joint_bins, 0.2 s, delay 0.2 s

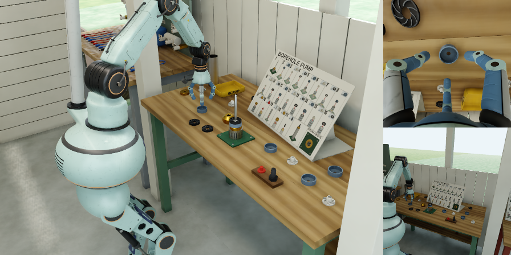R joints -20 41 96 -4 36 -34, 480 182 68, 0 0 -100, 54 84 0, 77, tips 0 -46 146, 40 23 146, -40 23 146. Torso joints 274. Base. Camera -421 -1302 880, 43 76 -49, 86 -52 -6

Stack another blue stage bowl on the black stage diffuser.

128 128 128 128 128 128 139 128 128 128 128 128 128 128 128 128 128 128 128 128
